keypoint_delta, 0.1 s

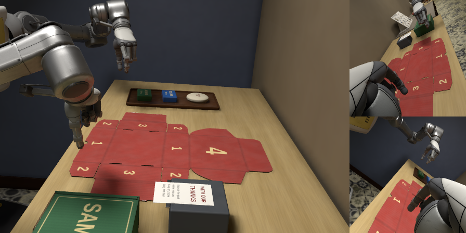R -195 355 821, 0 98 21, 2 -21 98, 46, tips 12 7 133, 16 92 135, 7 47 80, -11 43 71. L -167 320 1329, 3 99 -13, -43 13 90, 47, tips 11 -7 134, 16 -92 133, 7 -47 80, -11 -44 72. Base. Camera 473, 2 35 94, 100 -6 0

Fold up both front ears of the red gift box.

R500508500501498508500502490t501503497i500499497m500499500r499500500 L494519460510501490488498494t501495495i500504496m500500499r500500500 B500500500
